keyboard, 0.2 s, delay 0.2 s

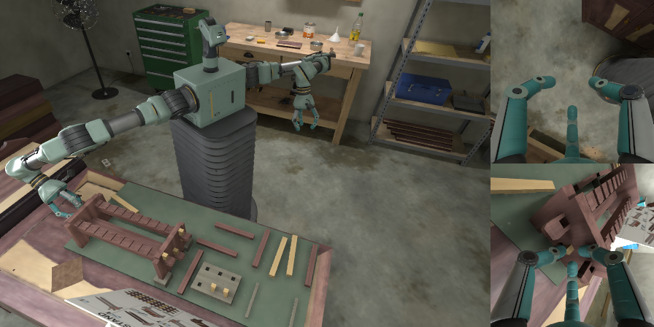R -616 838 647, 72 64 -27, 0 -39 -92, 23, tips 0 -19 146, 17 10 146, -17 10 146. L 290 696 1045, 14 97 -22, -81 -2 -59, 59, tips 0 37 146, 33 -19 147, -33 -19 147. Base. Camera 969, 2 67 74, 100 -3 0

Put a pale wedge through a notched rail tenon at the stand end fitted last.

R> f5 x1
